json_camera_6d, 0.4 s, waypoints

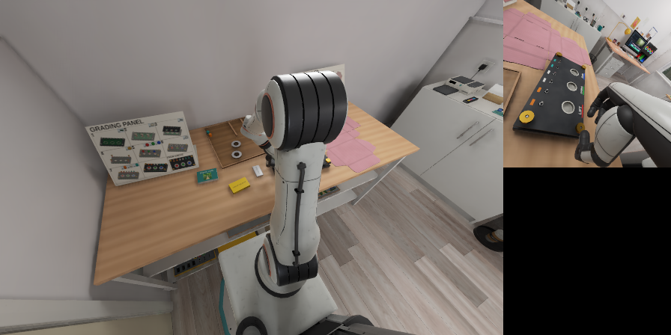R 143 1 851, 0 62 78, 99 9 -7, 20, tips 24 37 154, 24 96 157, 8 61 106, -14 57 93, -31 56 85. Base. Camera 731, 0 -63 -78
{"arm": {"position": [0.143, 0.001, 0.851], "rotation": [0.113, -0.777, 0.619, 0.994, 0.086, -0.073], "gripper": 0.020, "thumb": [0.024, 0.037, 0.154], "index": [0.024, 0.096, 0.157], "middle": [0.008, 0.061, 0.106], "ring": [-0.014, 0.057, 0.093], "little": [-0.031, 0.056, 0.085]}, "base": [0.000, 0.000, 0.000]}

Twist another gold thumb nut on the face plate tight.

{"arm": {"position": [0.140, 0.021, 0.875], "rotation": [0.106, -0.773, 0.625, 0.994, 0.080, -0.069], "gripper": 0.020, "thumb": [0.024, 0.037, 0.154], "index": [0.024, 0.095, 0.157], "middle": [0.008, 0.061, 0.106], "ring": [-0.014, 0.057, 0.093], "little": [-0.030, 0.056, 0.085]}, "base": [0.000, 0.000, 0.000]}
